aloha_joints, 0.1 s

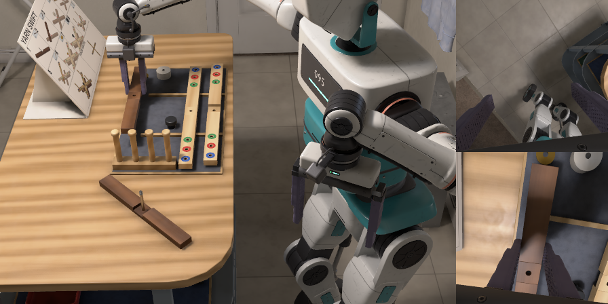R joints 104 72 -112 76 -82 81 -67, 463 -532 67, 2 3 -100, -93 37 0, 35. L joints 169 73 -132 110 -60 115 -102, 310 390 322, 0 0 -100, 67 -74 0, 128. Torso joints 379. Base. Camera 789 1193 1287, -25 -72 -65, -94 35 -3
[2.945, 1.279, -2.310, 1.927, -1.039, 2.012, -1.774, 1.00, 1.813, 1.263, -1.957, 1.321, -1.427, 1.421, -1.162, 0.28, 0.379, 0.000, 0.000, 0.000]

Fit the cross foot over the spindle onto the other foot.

[2.945, 1.281, -2.311, 1.927, -1.040, 2.012, -1.775, 1.00, 1.907, 1.248, -1.902, 1.359, -1.437, 1.567, -1.070, 0.20, 0.379, 0.000, 0.000, 0.000]
